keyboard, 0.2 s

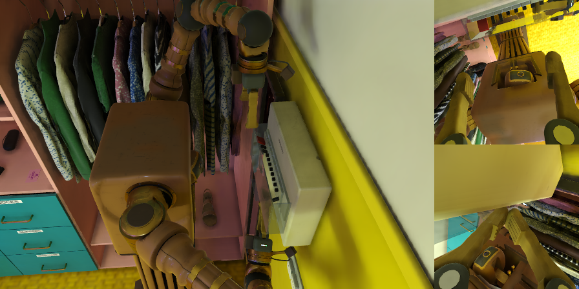R 133 740 536, 13 -56 82, -3 82 56, 0. L 79 478 645, 0 100 0, 7 0 -100, 100. Camera 2039, 0 68 73, 100 0 0

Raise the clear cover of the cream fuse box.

R> a1 r1
